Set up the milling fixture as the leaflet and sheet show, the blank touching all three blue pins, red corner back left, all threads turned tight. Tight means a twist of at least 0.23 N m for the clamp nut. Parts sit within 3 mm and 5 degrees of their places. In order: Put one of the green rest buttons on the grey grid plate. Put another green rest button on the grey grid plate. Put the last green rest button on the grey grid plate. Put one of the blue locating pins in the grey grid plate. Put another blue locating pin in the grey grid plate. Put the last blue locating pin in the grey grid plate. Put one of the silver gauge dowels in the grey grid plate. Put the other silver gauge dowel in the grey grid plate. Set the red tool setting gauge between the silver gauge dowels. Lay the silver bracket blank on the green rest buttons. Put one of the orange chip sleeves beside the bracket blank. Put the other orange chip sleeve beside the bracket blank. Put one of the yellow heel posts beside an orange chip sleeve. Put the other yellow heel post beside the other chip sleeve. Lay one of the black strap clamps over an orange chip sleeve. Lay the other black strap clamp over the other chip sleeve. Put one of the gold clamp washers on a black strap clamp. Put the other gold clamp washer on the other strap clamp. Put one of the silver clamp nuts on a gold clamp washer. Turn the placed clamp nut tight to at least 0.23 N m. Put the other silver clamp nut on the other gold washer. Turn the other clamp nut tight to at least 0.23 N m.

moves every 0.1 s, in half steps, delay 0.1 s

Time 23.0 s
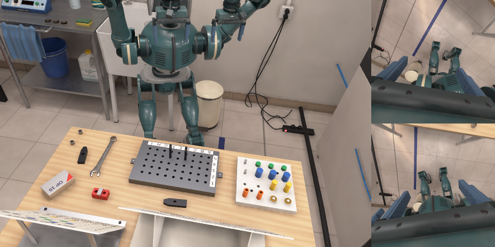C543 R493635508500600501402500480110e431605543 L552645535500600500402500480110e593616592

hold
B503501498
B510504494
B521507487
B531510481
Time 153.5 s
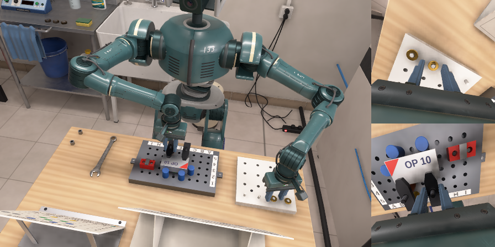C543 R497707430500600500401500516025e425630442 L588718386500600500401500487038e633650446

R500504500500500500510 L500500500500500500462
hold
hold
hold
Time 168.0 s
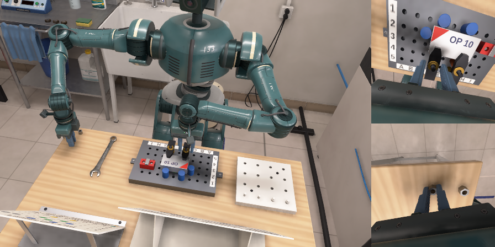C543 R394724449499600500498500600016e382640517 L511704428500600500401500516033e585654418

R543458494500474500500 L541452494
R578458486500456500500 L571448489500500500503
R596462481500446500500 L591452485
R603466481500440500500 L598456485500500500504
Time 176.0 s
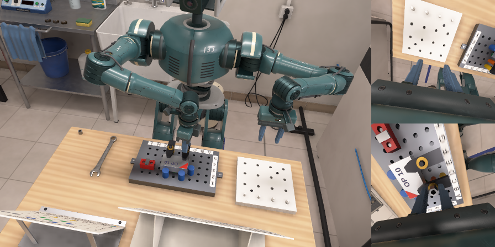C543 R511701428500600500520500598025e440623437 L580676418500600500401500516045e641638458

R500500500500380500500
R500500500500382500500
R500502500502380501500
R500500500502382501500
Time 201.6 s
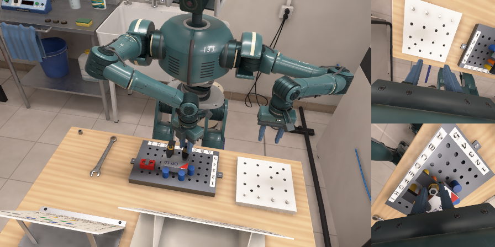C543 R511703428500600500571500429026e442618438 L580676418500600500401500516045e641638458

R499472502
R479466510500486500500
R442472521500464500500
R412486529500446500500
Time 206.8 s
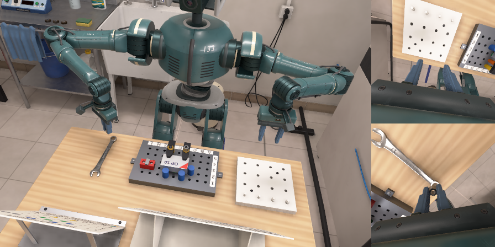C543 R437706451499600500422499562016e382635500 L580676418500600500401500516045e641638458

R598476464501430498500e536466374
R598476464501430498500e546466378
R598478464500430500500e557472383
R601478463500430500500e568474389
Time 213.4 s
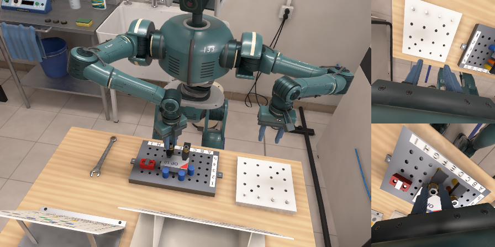C543 R497701430500600500572500570025e426622442 L580676418500600500401500516045e641638458

R500500500500382500500
R500500500502380501500e500502500
R500500500502382501500
R500500500500380500500
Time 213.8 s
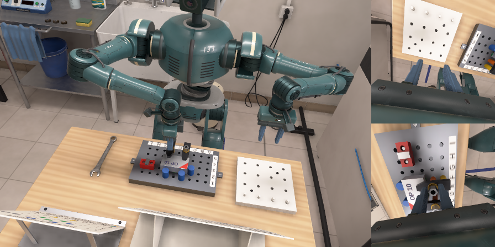C543 R497701430500600500482500598025e425624442 L580676418500600500401500516045e641639458

R500500500500382500500
R500500500502382501500e501502498
R500500500502382501500
R500502500500380500500
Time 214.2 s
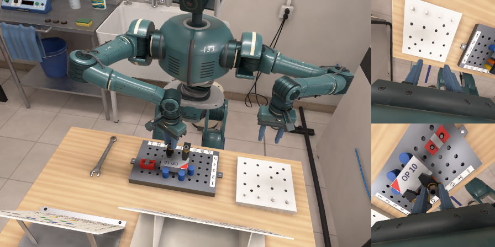C543 R497701430500600500419500559025e425625442 L580676418500600500401500516045e641638458

R500502500500380500500
R500500500499382502500e500500500
R500498500501382503500
R500500500502382501500
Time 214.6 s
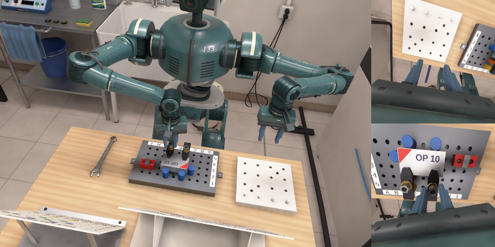C543 R497702430500600500403500476025e425626442 L580676418500600500401500516045e641638458

R500500500502406501500
R498500499500452500500
hold
hold
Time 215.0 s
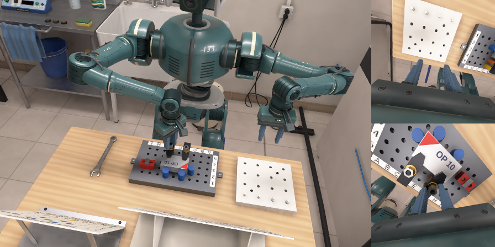C543 R497701430500600500429500429025e424627442 L580676418500600500401500516045e641638458

hold
R502500501500500500475
hold
R500500500
hold
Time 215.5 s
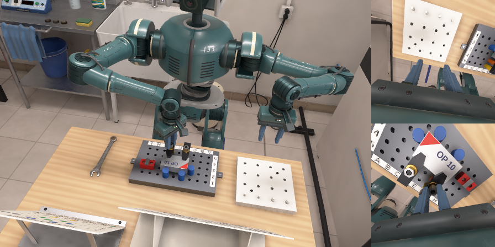C543 R497701430500600500429500429017e424627442 L580676418500600500401500516045e641638458

hold
hold
R500500500500528500500
R500500500500574500500e503492499
R500500500500606500500
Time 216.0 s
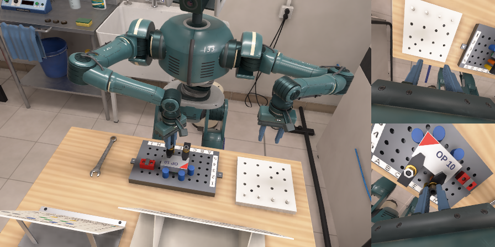C543 R497701430500600500424500435016e424627442 L580676418500600500401500516045e641638458

R500500500498616499500
R500500500498620499500e502494501
R498500499498618499500
R498500499498618499500
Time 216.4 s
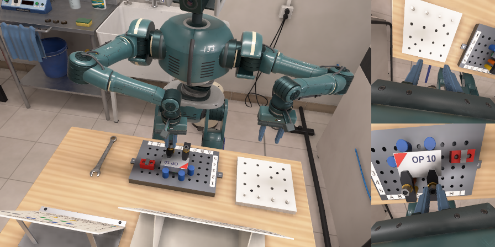C543 R497701430500600500402500522016e425626442 L580676418500600500401500516045e641639458

R498500499498618499500
R498500499498620499500e502488501
R498500499498618499500
R498500499498620499500
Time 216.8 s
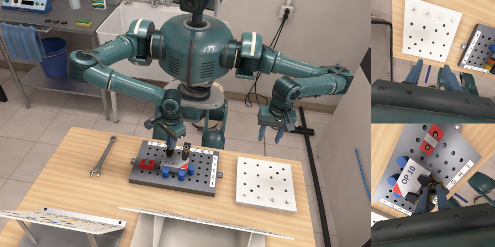C543 R497702430500600500454500589016e425624442 L580676418500600500401500516045e641638458

R498500499498618499500
R498500499497618501500
R498500499497618501500e504488501
R498500499498618499500
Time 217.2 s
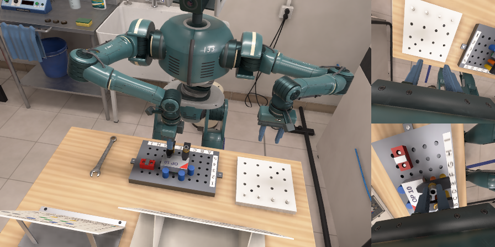C543 R497702430500600500528500596016e426624442 L580676418500600500401500516045e641638458

R498500499498618499500
R500500500497620501500
R500500500499618502500e506488499
R500500500498618499500
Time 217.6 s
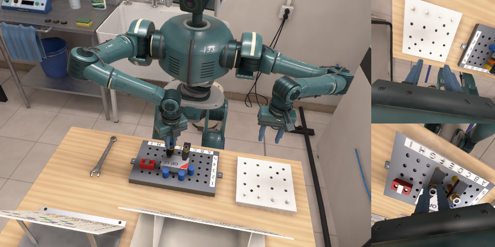C543 R497702430500600500592500540016e426623442 L580676418500600500401500516045e641638458

R500500500498620499500
R500500500500618500500e504488501
R500500500500618500500
R500500500498618499500
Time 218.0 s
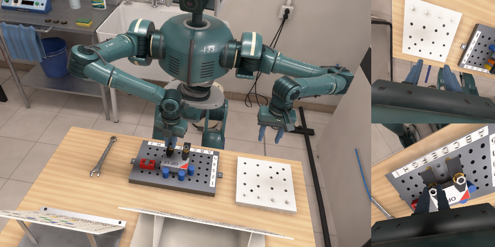C543 R497702430500600500590500456016e427620442 L580676418500600500401500516045e641638458

R500500500498618499500
R500500500498592499500
R500500500500548500500
hold
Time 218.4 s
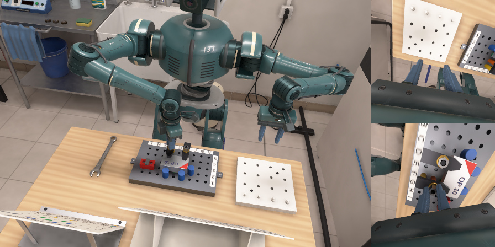C543 R497702430500600500531500405016e427619443 L580676418500600500401500516045e641638458

hold
R500500500500500500510
R500500500500500500509
hold
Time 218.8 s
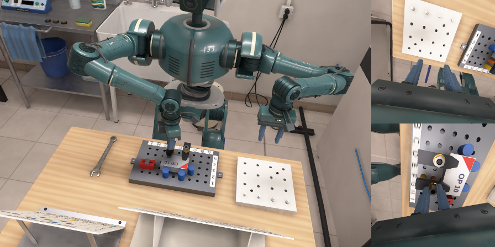C543 R497702430500600500525500403021e427619443 L580676418500600500401500516045e641638458

hold
R500500500500492500500
R500500500500450500500e500498500
R500500500500406500500
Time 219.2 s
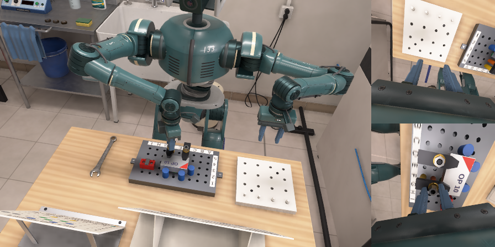C543 R497702430500600500527500404025e427619443 L580676418500600500401500516045e641638458

R500500500500386500500
R500500500500384500500
R500500500500382500500
R500500500501380503500e498506499
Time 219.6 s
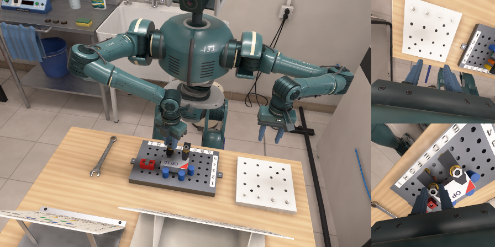C543 R497702430500600500586500448025e427620442 L580676418500600500401500516045e641638458

R500500500501380503500
R500500500500382500500
R500500500500382500500e497504501
R500500500502382501500
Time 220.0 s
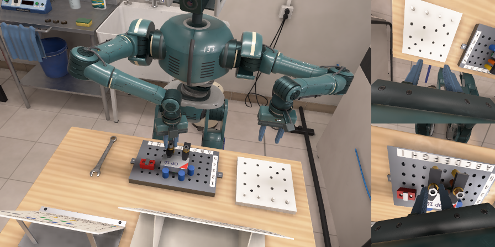C543 R497702430500600500590500543025e426623442 L580676418500600500401500516045e641638458

R500500500502382501500
R500500500500382500500
R500500500500380500500e497502501
R500500500502382501500
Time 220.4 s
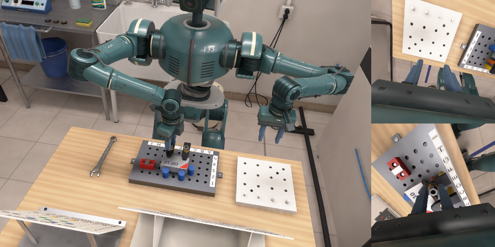C543 R497702430500600500536500593025e425624442 L580676418500600500401500516045e641638458

R500500500502382501500
R500500500502380501500
R500500500500380500500e500504500
R500500500500380500500
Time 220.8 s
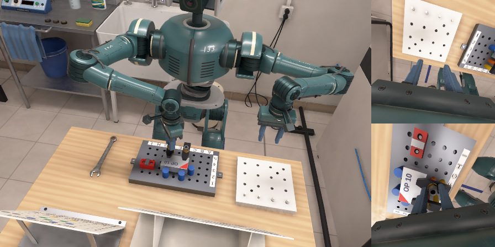C543 R497702430500600500452500587025e425625442 L580676418500600500401500516045e641638458

R500500500502382501500
R500500500502382501500
R500500500500380500500e499498502
R500500500500380500500
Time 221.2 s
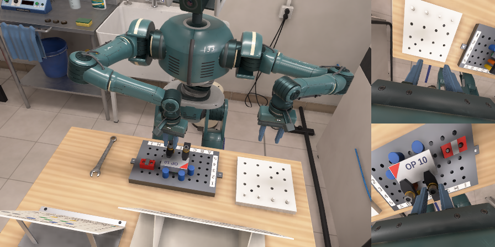C543 R497702430500600500402500519025e425626442 L580676418500600500401500516045e641638458

R500500500502382501500
R500500500502390501500
R498500499500430500500
hold
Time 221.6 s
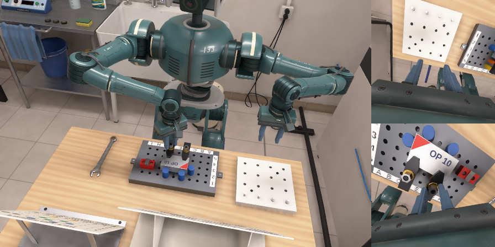C543 R497702430500600501421500439025e425627442 L580676418500600500401500516045e641639458

R500500500499496502500
hold
hold
R500500500500500500475
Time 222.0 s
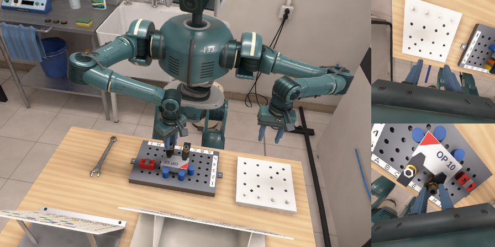C543 R497702430499600500429500430025e425627442 L580676418500600500401500516045e641639458

hold
hold
hold
R500500500500508500500
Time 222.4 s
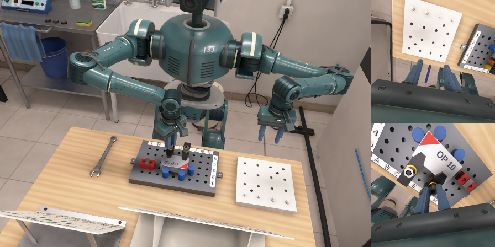C543 R497702430500600500429500429016e425627442 L580676418500600500401500516045e641639458

R500500500500550500500
R500500500498594499500e503494499
R500500500498614499500
R500500500498616499500
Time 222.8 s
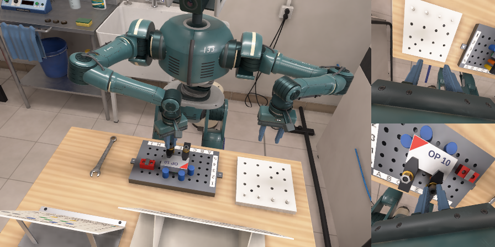C543 R497702430500600500405500468016e425626442 L580676418500600500401500516045e641638458

R498500499498618499500e502492501
R498500499498618499500
R498500499498618499500
R498500499498620499500
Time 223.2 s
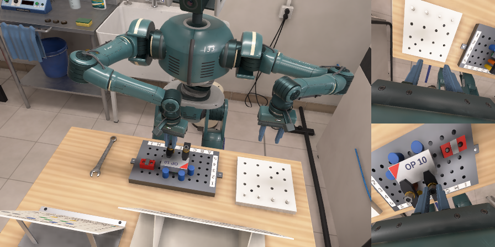C543 R497702430500600500414499551016e425625442 L580676418500600500401500516045e641638458

R498500499498620499500e502492501
R498500499498618499500
R498500499498618499500
R498500499498618499500
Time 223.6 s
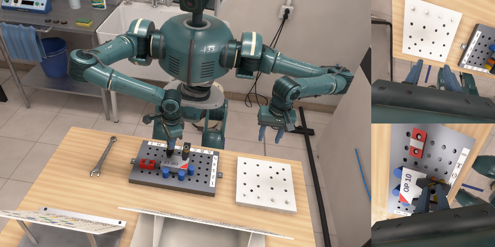C543 R497702430500600501474499597016e425625442 L580676418500600500401500516045e641638458

R498500499497618501500e504488501
R498500499497620501500
R498500499498618499500
R497500501498618499500
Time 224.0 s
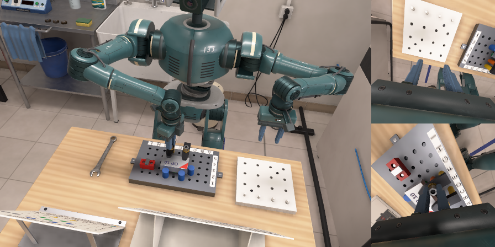C543 R497702430500600500557500582016e426623442 L580676418500600500401500516045e641638458

R499500502497618501500e504486501
R499500502499618502500
R499500502500618500500
R499500502500618500500
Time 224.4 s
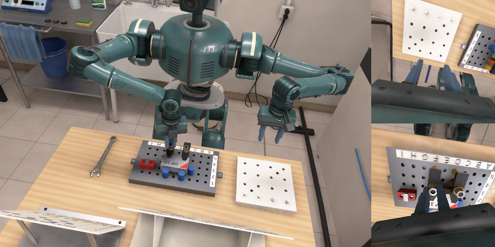C543 R497702430500600500600500509016e426622442 L580676418500600500401500516045e641638458

R500500500500620500500
R500500500498620499500e504486501
R500500500498620499500
R500500500498612499500
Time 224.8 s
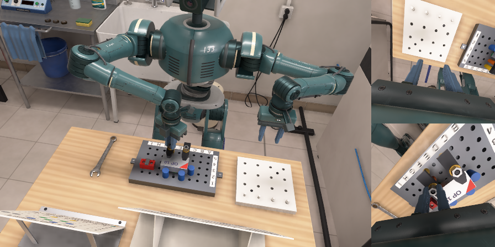C543 R497702430500600500571500430016e427620442 L580676418500600500401500516045e641638458

R500500500500568500500
R500500500500524500500
hold
hold
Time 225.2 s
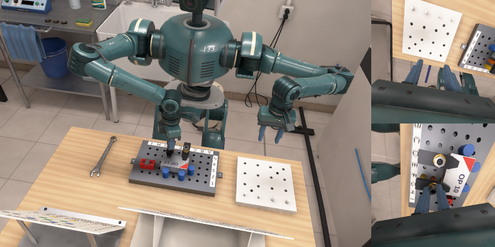C543 R497702430500600500526500403016e428619442 L580676418500600500401500516045e641638458

R500500500500500500510
R500500500500500500509
hold
hold
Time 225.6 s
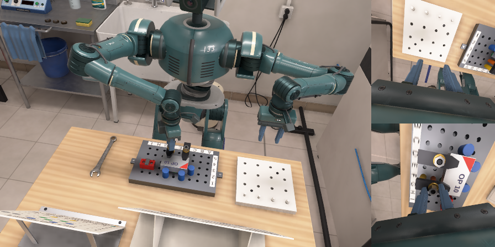C543 R497702430500600500525500403025e428619442 L580676418500600500401500516045e641638458

R500500500500492500500
R500500500500452500500
R500500500500408500500
R500500500500386500500e497504501
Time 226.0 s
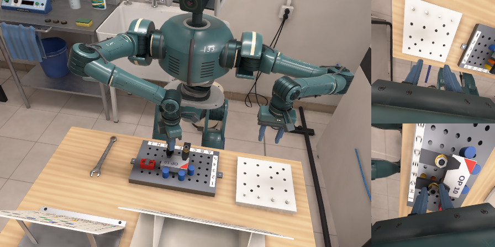C543 R497702430500600500539500408025e427620442 L580676418500600500401500516045e641638458

R500500500502382501500
R500500500502382501500
R500500500500380500500
R500500500500382500500
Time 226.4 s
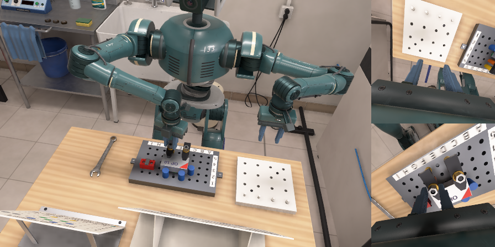C543 R497702430500600500595501469025e427621442 L580676418500600500401500516045e641638458

R500500500500382500500e500502500
R500500500500380500500
R500500500502382501500
R500500500502380501500
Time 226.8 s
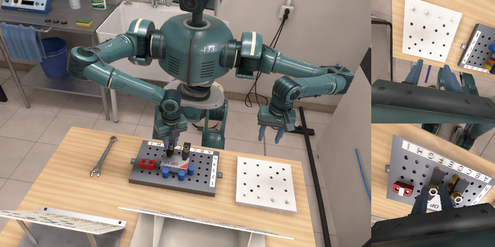C543 R497702430500600500585500552025e426622442 L580676418500600500401500516045e641638458

R500500500500382500500
R500500500500382500500e500504500
R500500500500382500500
R500500500500380500500
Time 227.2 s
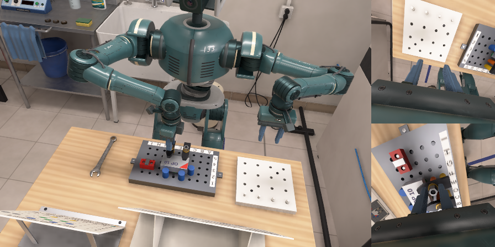C543 R497702430500600500515500599025e425624442 L580676418500600500401500516045e641638458

R500500500502380501500e500500500
R500500500501382503500
R500500500500384500500
R500500500502382501500
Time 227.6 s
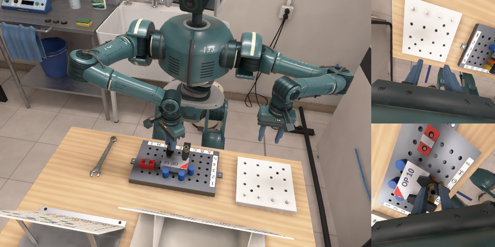C543 R497702430500600500434500575025e425625442 L580676418500600500401500516045e641639458

R500500500502380501500
R500500500500380500500e500500500
R500500500500382500500
R498500499500382500500
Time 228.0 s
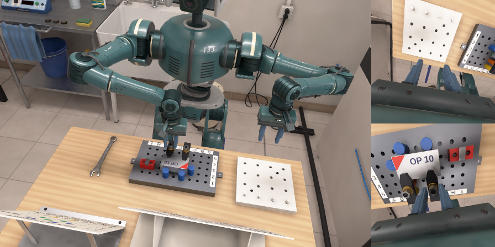C543 R497702430500600500401500487025e425626442 L580676418500600500401500516045e641638458

R500502500502388501500
R500500500501428503500
hold
R500500500500496500500
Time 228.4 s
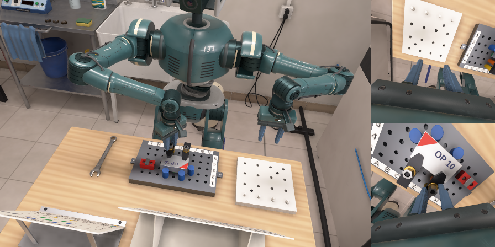C543 R497702430500600500428500431025e425627442 L580676418500600500401500516045e641638458

hold
hold
R500500500500502500475
hold
